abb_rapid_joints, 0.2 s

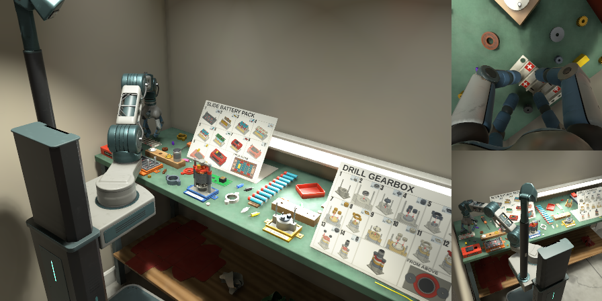R joints -33 0 44 67 0 69 -48, 606 362 70, 0 0 -100, 14 99 0, 37, tips 0 -26 158, 32 0 158, 0 30 158, -33 0 158. Torso joints 577. Base. Camera -673 -970 791, 76 51 -41, 56 -83 1
MoveAbsJ [-33.3,-0.3,44.3,66.7,0.1,69.0,-48.5], vmax, fine, tool0;
g_MoveTo 36.6;
Set_thumb [0.0,-25.8,158.0];
Set_index [32.0,0.0,157.9];
Set_middle [0.0,29.8,157.9];
Set_ring [-33.2,0.0,158.2];
Set_torso [576.5];
Set_base [0.0,0.0,0.0];

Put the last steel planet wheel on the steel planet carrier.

MoveAbsJ [-33.7,-0.4,43.6,67.8,0.1,68.7,-47.7], vmax, fine, tool0;
g_MoveTo 23.5;
Set_thumb [0.0,-21.0,157.0];
Set_index [22.7,0.0,157.4];
Set_middle [0.0,21.5,157.4];
Set_ring [-23.3,0.0,157.6];
